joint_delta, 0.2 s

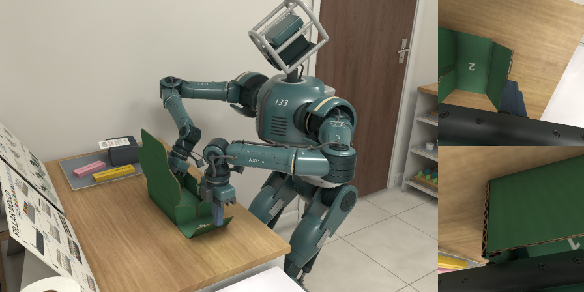R joints 96 32 -109 114 -127 71 -88, 502 -96 23, 57 0 -83, 0 100 0, 9. L joints 95 49 -93 98 93 -91 48, 479 242 69, 0 0 -100, 0 100 0, 0. Torso joints 260. Base. Camera 979 1086 709, -47 -79 -39, -85 52 -1

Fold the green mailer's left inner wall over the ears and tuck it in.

R490498488503463498517491 L503526483497502514469501 T499 B500500500
